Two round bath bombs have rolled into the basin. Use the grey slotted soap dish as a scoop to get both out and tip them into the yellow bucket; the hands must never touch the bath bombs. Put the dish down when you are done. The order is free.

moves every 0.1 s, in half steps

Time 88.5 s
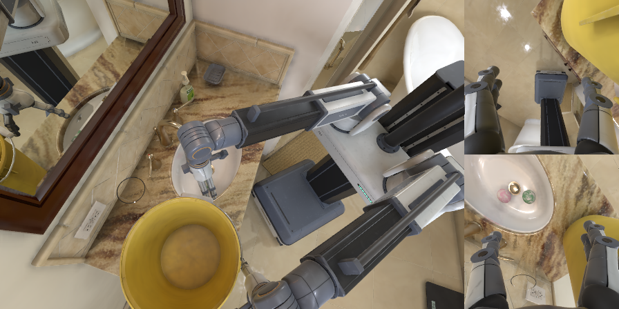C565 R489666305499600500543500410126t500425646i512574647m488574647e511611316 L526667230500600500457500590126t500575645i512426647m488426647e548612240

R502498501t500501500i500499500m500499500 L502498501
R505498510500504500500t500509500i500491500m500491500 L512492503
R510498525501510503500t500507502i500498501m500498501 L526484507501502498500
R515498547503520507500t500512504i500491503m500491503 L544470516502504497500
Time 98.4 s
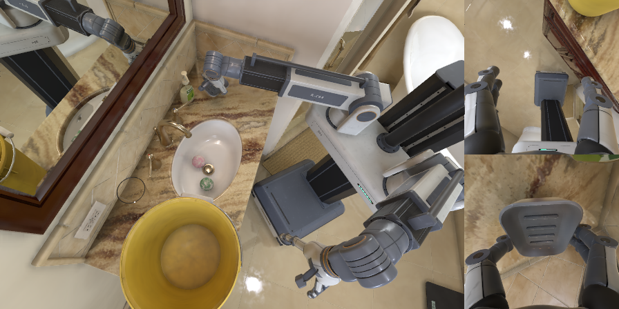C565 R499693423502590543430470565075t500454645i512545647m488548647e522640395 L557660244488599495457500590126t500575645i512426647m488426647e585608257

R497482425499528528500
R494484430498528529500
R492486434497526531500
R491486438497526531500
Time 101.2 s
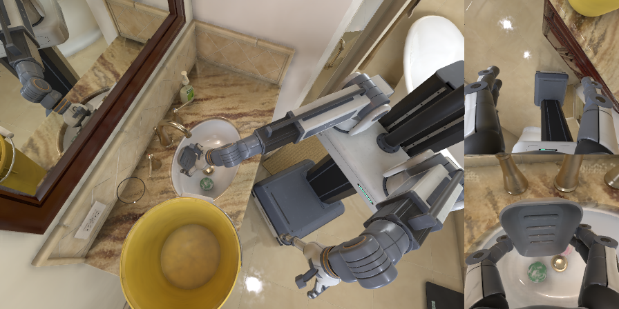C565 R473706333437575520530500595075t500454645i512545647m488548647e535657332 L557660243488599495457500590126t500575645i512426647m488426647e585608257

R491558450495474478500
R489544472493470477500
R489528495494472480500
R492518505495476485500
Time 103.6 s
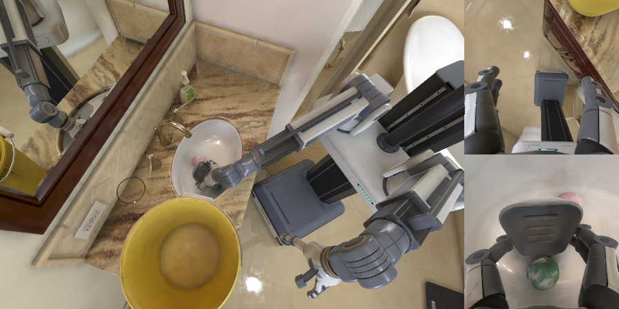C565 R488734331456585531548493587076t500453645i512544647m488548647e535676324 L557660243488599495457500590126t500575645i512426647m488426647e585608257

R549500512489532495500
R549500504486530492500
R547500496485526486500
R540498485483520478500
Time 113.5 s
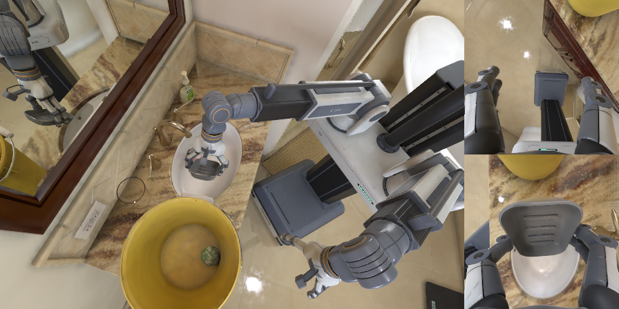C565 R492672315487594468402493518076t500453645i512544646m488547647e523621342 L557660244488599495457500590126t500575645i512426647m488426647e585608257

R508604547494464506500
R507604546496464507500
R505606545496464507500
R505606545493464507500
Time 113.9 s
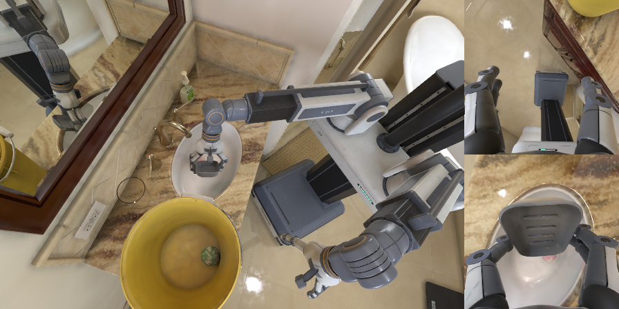C565 R493694324492592462401489493076t500453645i512544646m488547647e522640353 L557660244488599495457500590126t500575645i512426647m488426647e585608257

R504602543493466507500
R505590538494470506500
R504572531495474504500
R503540518498484503500
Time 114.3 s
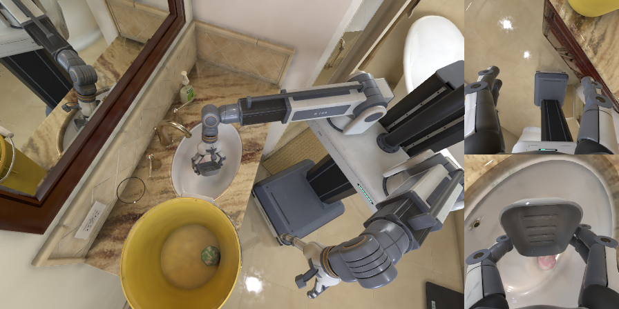C565 R494713331498590456405484472076t500453645i512544646m488547647e520656361 L557660244488599495457500590126t500575645i512426647m488426647e585608257

hold
hold
hold
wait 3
R501496498
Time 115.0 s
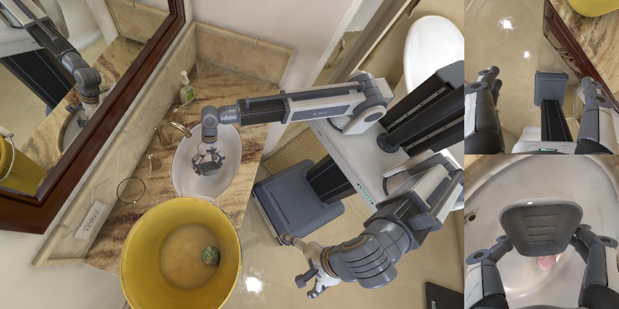C565 R494715332498590456406483470076t500453645i512544646m488547647e520658362 L557660244488599495457500590126t500575645i512426647m488426647e585608257

hold
hold
hold
R494496501498510503500
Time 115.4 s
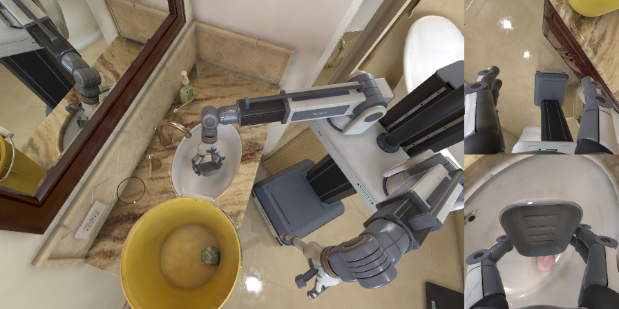C565 R493715332498590456406483470076t500453645i512544646m488547647e520658362 L557660244488599495457500590126t500575645i512426647m488426647e585608257

R486496500496522507500
R481494500495530509500
R478492498494536510500
R478492498493538512500
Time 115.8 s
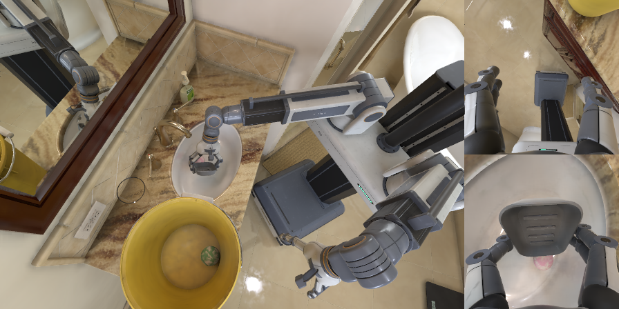C565 R489715331483588455403477492076t500453645i512544646m488547647e523658362 L557660244488599495457500590126t500575645i512426647m488426647e585608257

R478494498493538512500
R477494500493538512500
R477494500492540514500
R478494501492540514500
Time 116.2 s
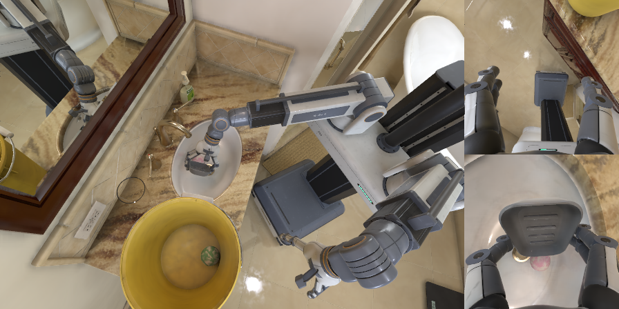C565 R483714331464583457407469519076t500453645i512544646m488547647e529660361 L557660244488599495457500590126t500575645i512426647m488426647e585608257

R479494499492538514500
R478494501492538514500
R477494502492538514500
R479496503492536514500
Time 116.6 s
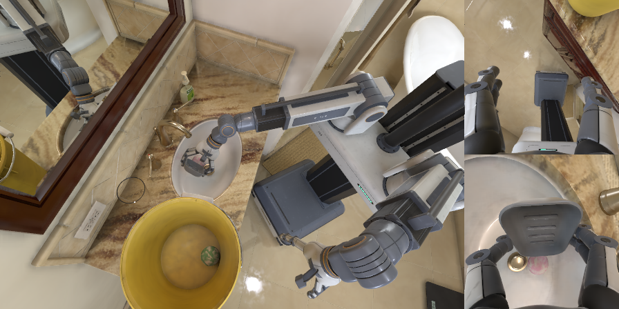C565 R478714332446576464418463545076t500453645i512544646m488547647e535662358 L557660244488599495457500590126t500575645i512426647m488426647e585608257

R480498502491536515500
R481506505492538516500
R481516505492536516500
R483540504495530509500
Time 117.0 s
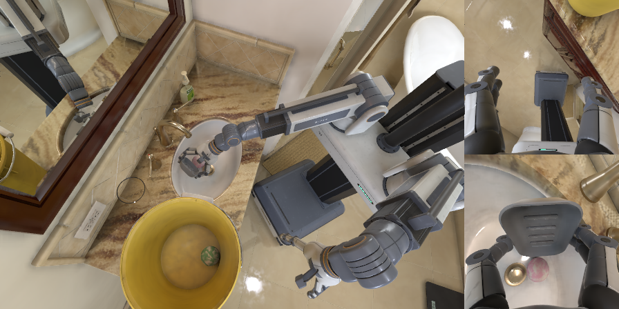C565 R473716332431568475436459565076t500453645i512544646m488547647e539668354 L557660244488599495457500590126t500575645i512426647m488426647e585608257

R485560505494522501500
R492570502496512495500
R499568502498502492500
R505554508500496486500
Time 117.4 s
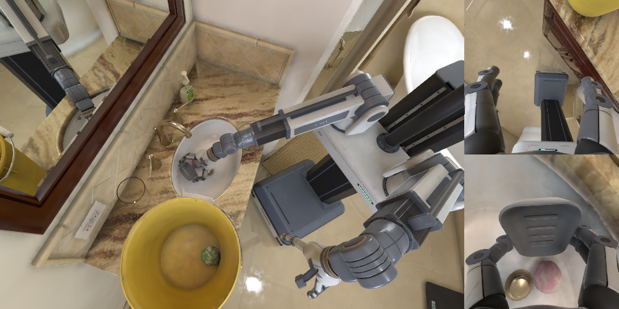C565 R471730333433571478439463570076t500453645i512544646m488547647e536678352 L557660244488599495457500590126t500575645i512426647m488426647e585608257

R507538516499496478500
R511520528498498473500
R515504540497500467500
R518492547493500465500
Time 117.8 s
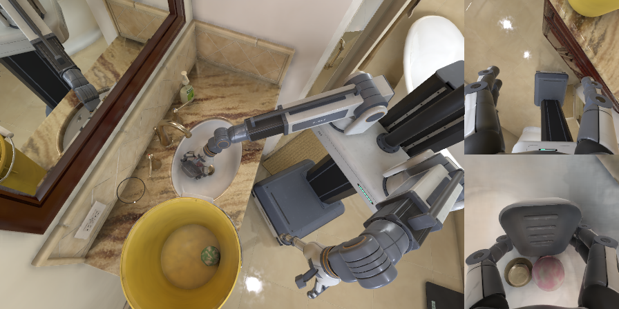C565 R474735339448582476432477570076t500453645i512544646m488547647e531678356 L557660244488599495457500590126t500575645i512426647m488426647e585608257

R521488546491500469500
R524492545491498473500
R525496544492498479500
R528500543494498482500
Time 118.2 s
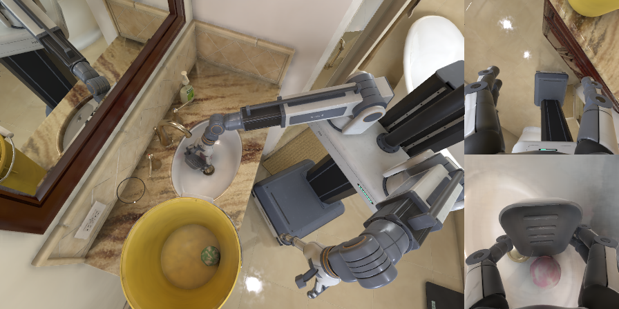C565 R478734348463588471429493570076t500453645i512544646m488547647e526674366 L557660244488599495457500590126t500575645i512426647m488426647e585608257

R531502541497498489500
R537502535500496493500
R542502531502494497500
R543500529504494498500
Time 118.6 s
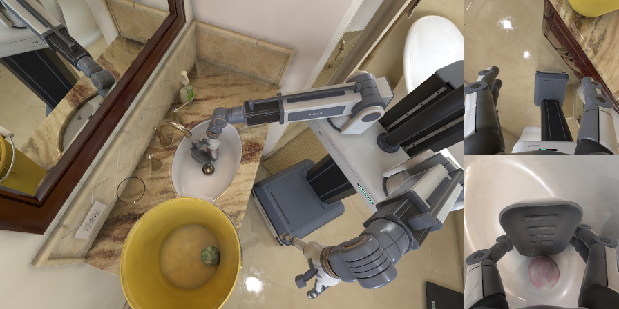C565 R486736355468590470426497568076t500453645i512544646m488547647e529674373 L557660244488599495457500590126t500575645i512426647m488426647e585608257

R543498529504494500500
R542498531505492503500
R541498532505492503500
R540496534506492501500
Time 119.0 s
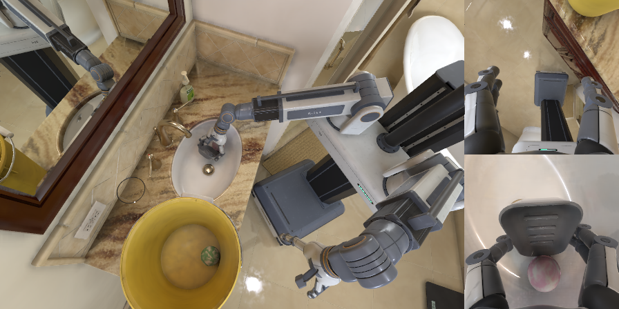C565 R494736361468590471423493564076t500453645i512544646m488547647e537674377 L557660244488599495457500590126t500575645i512426647m488426647e585608257

R540496534507494500500
R540496534508496498500
R539496531513498494500
R534492528519500488500
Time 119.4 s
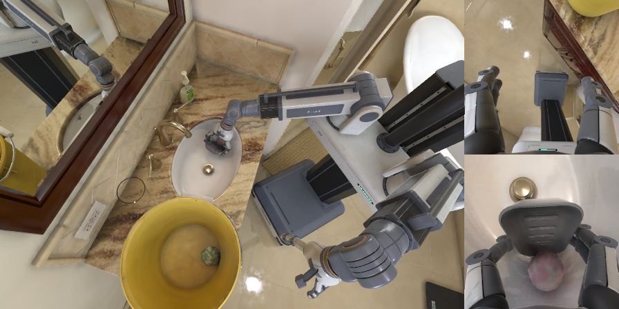C565 R501736367471593477421491561076t500453645i512544646m488547647e543672380 L557660244488599495457500590126t500575645i512426647m488426647e585608257

R528486527525500483500
R517474522528500477500
R511464516529498476500
R504454509527496475500
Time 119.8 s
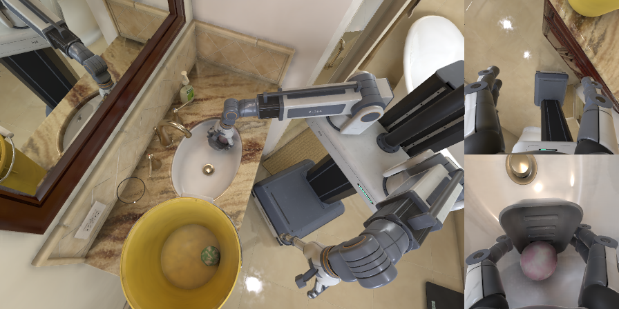C565 R505731372485599495420491559076t500453645i512544646m488547647e540667376 L557660244488599495457500590126t500575645i512426647m488426647e585608257

R501450506527492475500
R495450504523492479500
R494456501516494482500
R497470501509496489500
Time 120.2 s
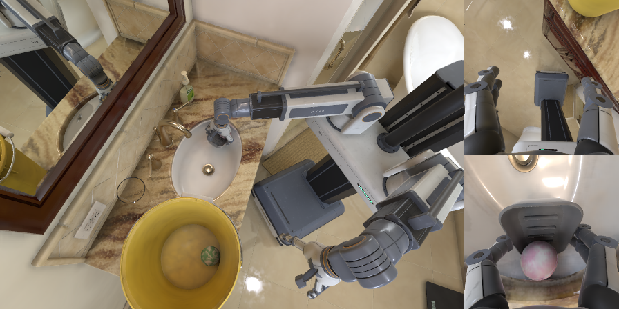C565 R505723373499600508416495554076t500453645i512544646m488547647e531659370 L557660244488599495457500590126t500575645i512426647m488426647e585608257

hold
hold
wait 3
R500498500
hold
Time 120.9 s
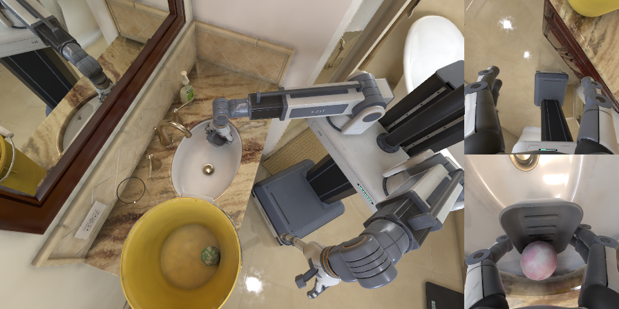C565 R504723373500600509416495554076t500453645i512544646m488547647e530659369 L557660244488599495457500590126t500575645i512426647m488426647e585608257

hold
hold
R502480489500498500500
R503462476499496502500
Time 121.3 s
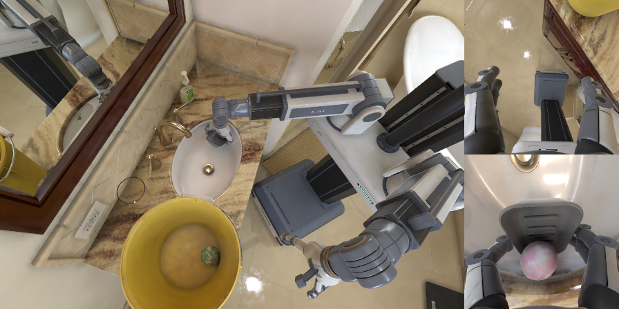C565 R504721372500600509415495553076t500453645i512544646m488547647e530658369 L557660244488599495457500590126t500575645i512426647m488426647e585608257

R503440457498492503500
R505426447496492502500
R502412436496490502500
R500406432496488502500
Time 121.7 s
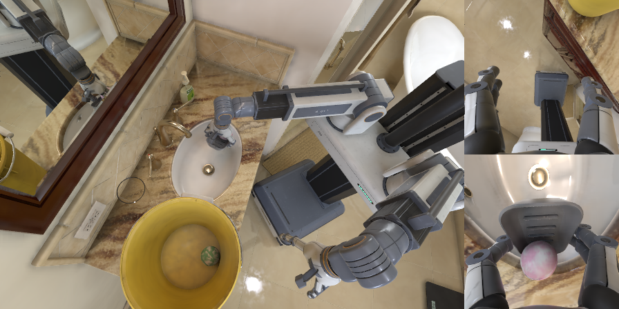C565 R505706361497600506412494548076t500453645i512544646m488547647e531647362 L557660244488599495457500590126t500575645i512426647m488426647e585608257

R500402427496488502500
R500402427496488502500
R499402426496488502500
R496404427497488505500
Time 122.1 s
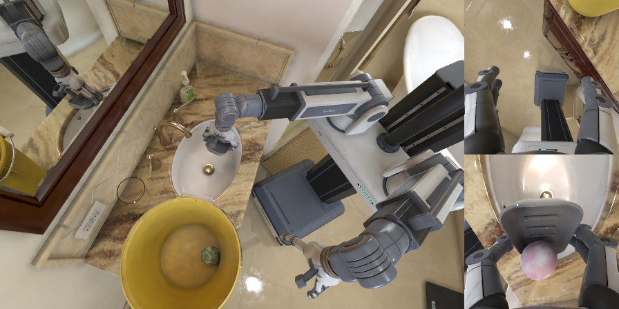C565 R504687346495600503409494540076t500453645i512544646m488547647e532632351 L557660244488599495457500590126t500575645i512426647m488426647e585608257

R492406425497490505500
R490406425497490505500
R488406424499488506500
R489408423499488506500
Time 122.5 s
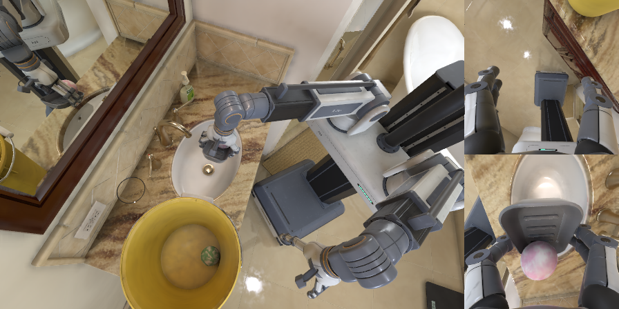C565 R502669331490599502406490533076t500453645i512544646m488547647e531617340 L557660244488599495457500590126t500575645i512426647m488426647e585608257

R487410422499488506500
R484410420499490506500
R482412418499488509500
R483414417498488511500
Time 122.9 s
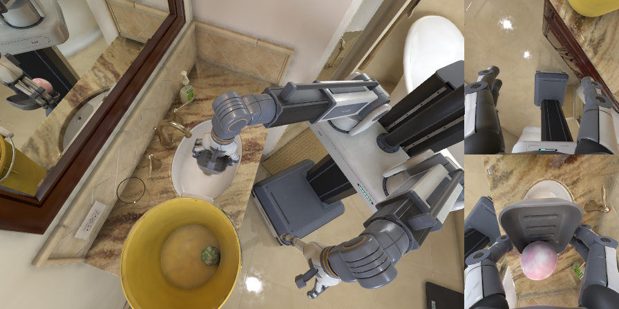C565 R498652314485599500404486526076t500453645i512544646m488547647e529603326 L557660243488599495457500590126t500575645i512426647m488426647e585608257

R484418415500488512500
R484418412500490512500
R483422410499488513500
R483426410498488515500
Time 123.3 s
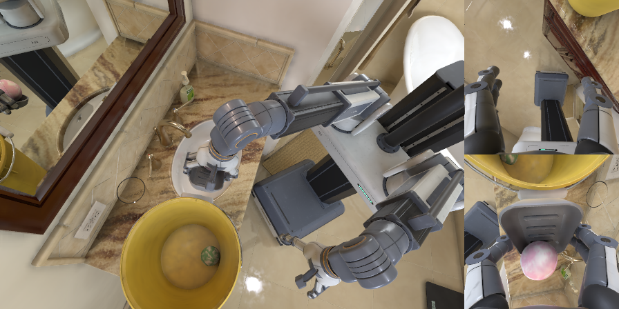C565 R495637296477597498404478518076t500453645i512544646m488547647e528590312 L557660243488599495457500590126t500575645i512426647m488426647e585608257

R483432405498488518500
R481440401500488519500
R481456394499488521500
R479476393498490522500
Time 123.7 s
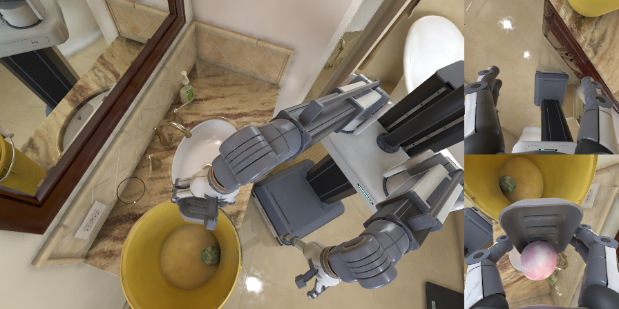C565 R490627276465593495407465511076t500453645i512544646m488547647e529581295 L557660243488599495457500590126t500575645i512426647m488426647e585608257

R480512399497492520500
R483548410495494516500i500476495
R485580432495498509500
R487598452494502501500
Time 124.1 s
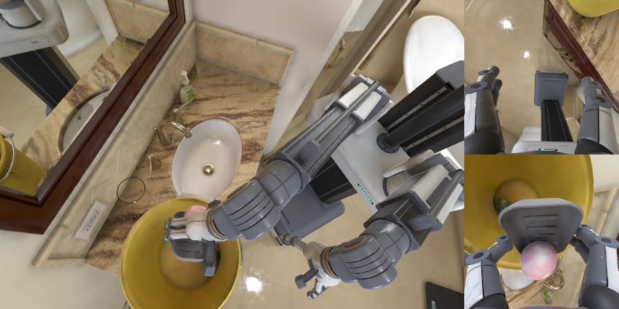C565 R486638259457590492410458509076t500453645i512544646m488547647e530590281 L557660243488599495457500590126t500575645i512426647m488426647e585608257

R490606470493508493500
R494606480490510489500
R495598481483512485500
R493590477476514485500
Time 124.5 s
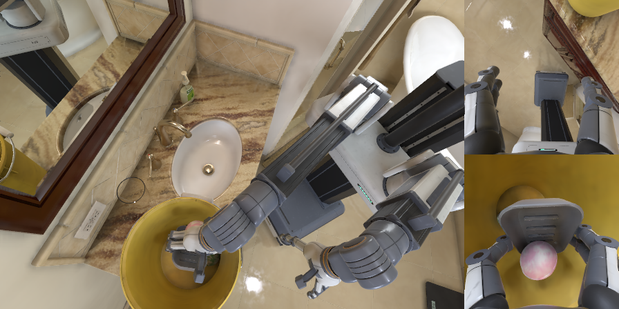C565 R484659253464592487408467519076t500453645i512544646m488547647e525608277 L557660243488599495457500590126t500575645i512426647m488426647e585608257

R489572472468516487500
R485554467464516490500
R483534463460514492500
R481524462461514495500
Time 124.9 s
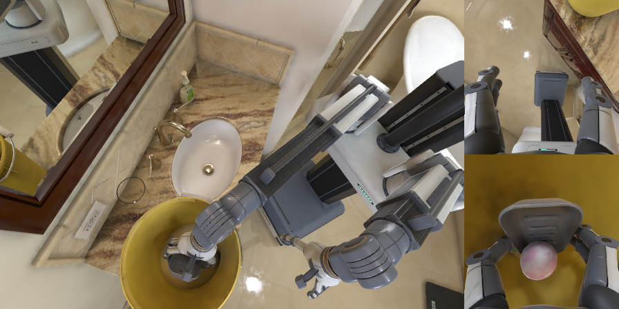C565 R481671245468589468409480535076t500453645i512544646m488547647e520620281 L557660243488599495457500590126t500575645i512426647m488426647e585608257

R481512462461514495500
R479504461461514495500
R479498466463514496500
R483496471467512496500
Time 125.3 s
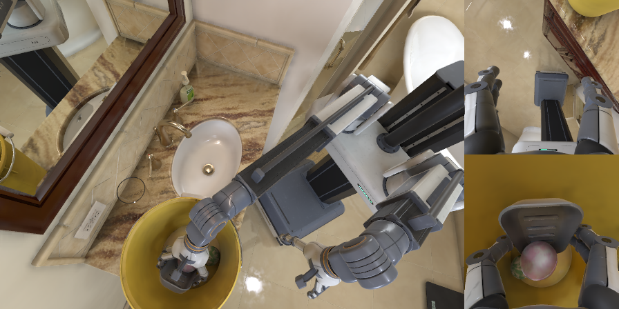C565 R476672237467580449412494548076t500453645i512544646m488547647e516626284 L557660243488599495457500590126t500575645i512426647m488426647e585608257

R489494477475510499500
R492492483482506498500
hold
R498496499496502500500
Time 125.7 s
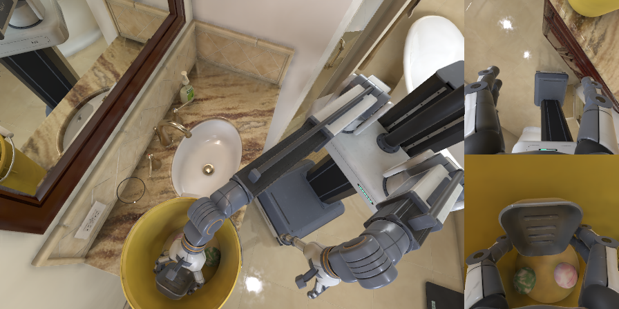C565 R475672234466575443414500551076t500453645i512544646m488547647e515629285 L557660243488599495457500590126t500575645i512426647m488426647e585608257

hold
hold
hold
hold
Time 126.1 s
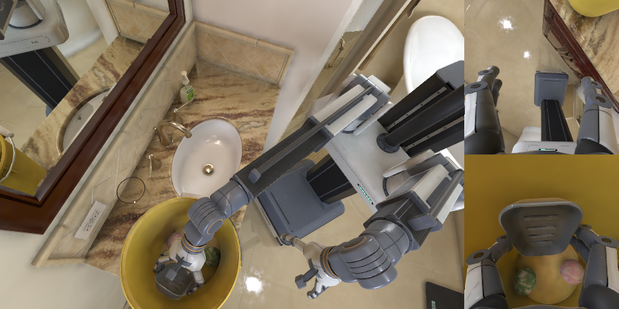C565 R474672234466574442414500552076t500453645i512544646m488547647e515630285 L557660243488599495457500590126t500575645i512426647m488426647e585608257

hold
R505494503
hold
hold
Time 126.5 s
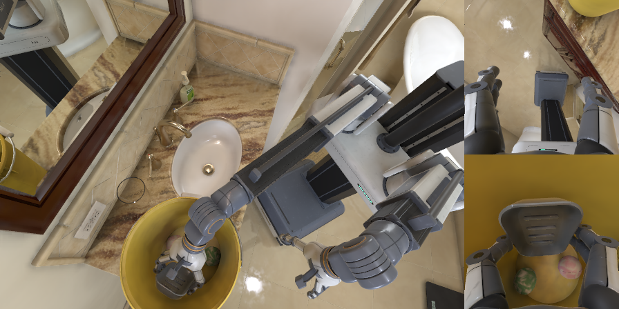C565 R475672234466574442414500552076t500453645i512544646m488547647e515630285 L557660243488599495457500590126t500575645i512426647m488426647e585608257

hold
hold
hold
hold
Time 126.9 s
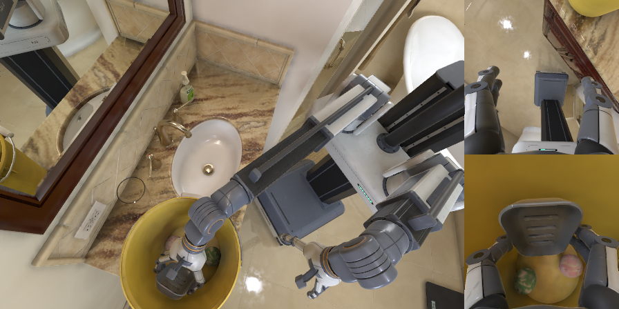C565 R475672234466574442414500552076t500453645i512544646m488547647e515630285 L557660243488599495457500590126t500575645i512426647m488426647e585608257

hold
R506478509504500500500
R512458519509500501500
R522432530514500500500
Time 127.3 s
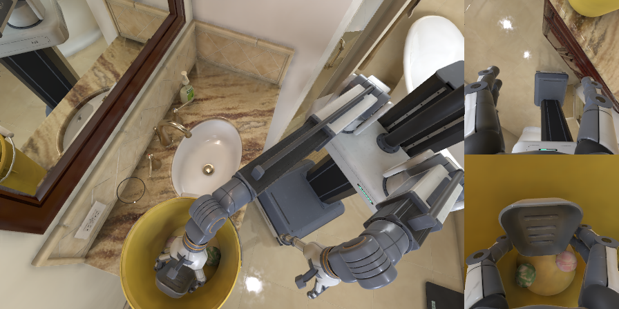C565 R476667236465576445414498552076t500453645i512544646m488547647e516626285 L557660243488599495457500590126t500575645i512426647m488426647e585608257

R526420537520500498500
R528404546523500498500
R531398552525500497500
R531396559527500498500
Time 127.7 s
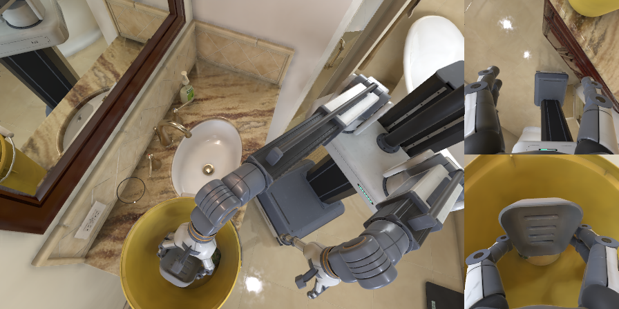C565 R482649246467585458414491551076t500453645i512544646m488547647e520608287 L557660243488599495457500590126t500575645i512426647m488426647e585608257

R531400564528500496500
R527406573528500496500
R524414583528500494500
R519428594528500494500
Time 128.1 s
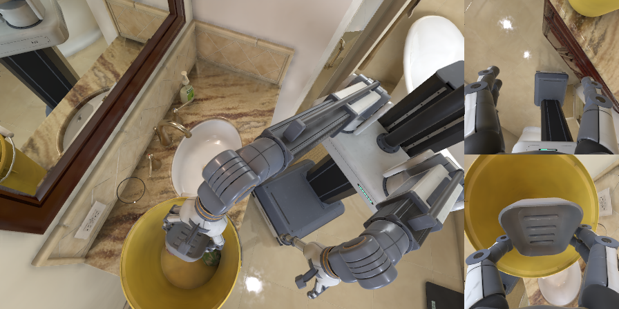C565 R487632261469592475414485549076t500453645i512544646m488547647e523588290 L557660243488599495457500590126t500575645i512426647m488426647e585608257

R516444604527500491500
R510462612528500489500
R508476616526500488500
R507492617521500489500
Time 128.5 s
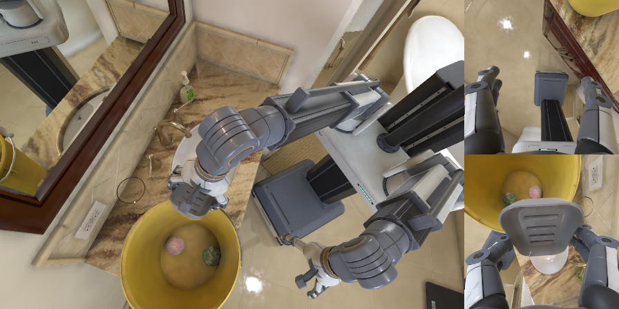C565 R489626283476597491413482546076t500453645i512544646m488547647e522579300 L557660243488599495457500590126t500575645i512426647m488426647e585608257

R508502620518500490500
R508508620517500492500
R509512618517498492500
R510516617515498491500
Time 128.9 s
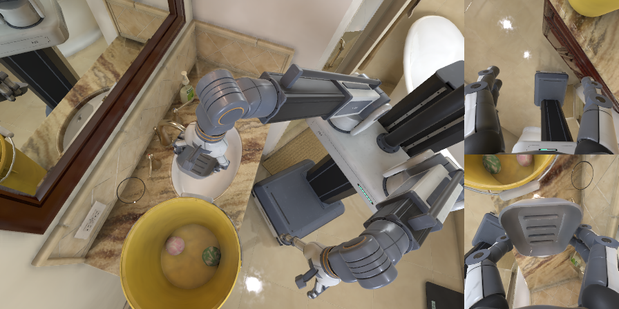C565 R490629307481598502411482543076t500453645i512544646m488547647e521580315 L557660243488599495457500590126t500575645i512426647m488426647e585608257

R510520617512498491500
R510522617511500493500
R511524615510500492500
R512526613510500492500
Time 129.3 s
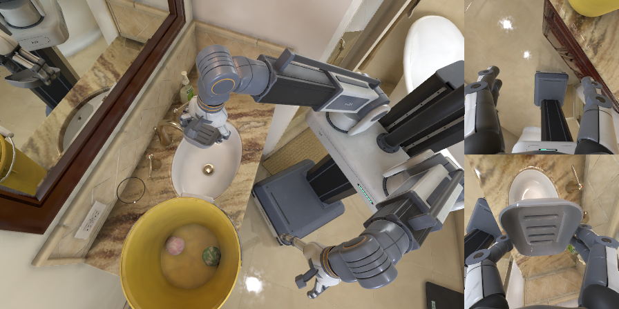C565 R492634330487599509410484541076t500453645i512544646m488547647e521585331 L557660244488599495457500590126t500575645i512426647m488426647e585608257

R512526613510498492500
R512526613509498494500
R512528613507500493500
R514530614507500493500
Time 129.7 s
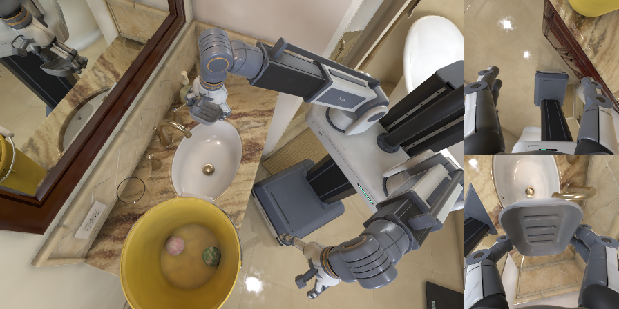C565 R494640353492599514409487540076t500453645i512544646m488547647e521590348 L557660244488599495457500590126t500575645i512426647m488426647e585608257

R515532613507500493500
R515532613507500493500
R516534611507500493500
R516536611507498493500
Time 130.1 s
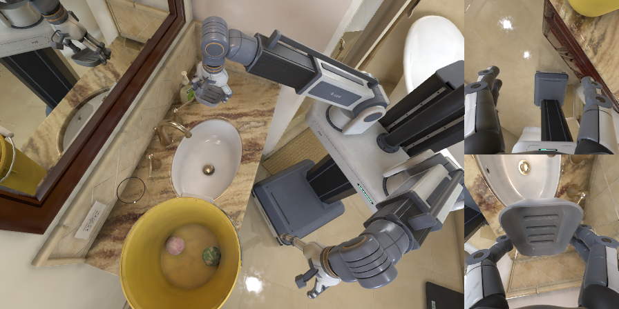C565 R496648376497598518409490539076t500453645i512544646m488547647e521597365 L557660244488599495457500590126t500575645i512426647m488426647e585608257

R515538608509498494500
R515540608509500494500
R516544607509500494500
R515548606507498493500
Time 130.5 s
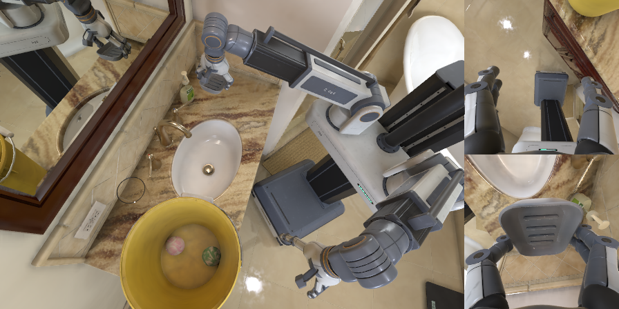C565 R499657398501597523408492538076t500453645i512544646m488547647e522605380 L557660244488599495457500590126t500575645i512426647m488426647e585608257

R514550603509498494500
R512554602508498495500
R512560599509498496500
R507564596510498495500
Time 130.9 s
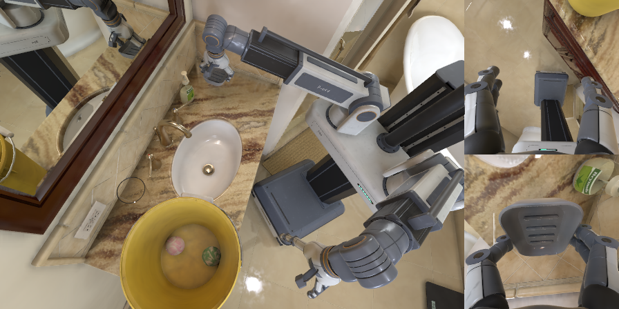C565 R501669418505596528407494536076t500453645i512544646m488547647e522615395 L557660244488599495457500590126t500575645i512426647m488426647e585608257

R503568591510498495500
R497572588510498495500
R497576585511498497500
R493580580511496497500
